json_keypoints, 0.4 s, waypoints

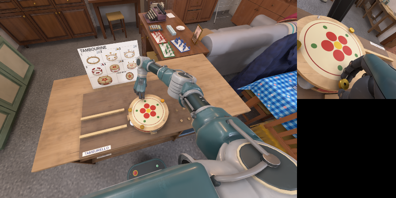R 558 -102 79, 0 0 -100, -89 46 0, 20, tips 15 28 124, 24 64 125, 6 64 125, -10 40 66, -22 39 60. Base. Camera 122 -21 723, 52 -14 -84, -27 -96 0
{"arm": {"points": [558.3, -102.1, 198.6, 576.2, -111.2, 78.5, 540.4, -92.7, 78.6], "thumb": [14.6, 28.5, 124.1], "index": [23.6, 63.8, 125.3], "middle": [6.1, 63.8, 125.4], "ring": [-10.0, 39.8, 66.2], "little": [-21.6, 38.7, 59.7]}, "base": [0.0, 0.0, 0.000]}

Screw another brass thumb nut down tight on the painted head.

{"arm": {"points": [557.8, -102.1, 200.1, 563.1, -111.6, 80.2, 553.5, -93.4, 80.1], "thumb": [18.5, 58.3, 111.7], "index": [21.4, 49.6, 119.6], "middle": [5.3, 50.1, 118.4], "ring": [-10.0, 39.8, 63.2], "little": [-20.5, 38.8, 56.5]}, "base": [0.0, 0.1, 0.000]}
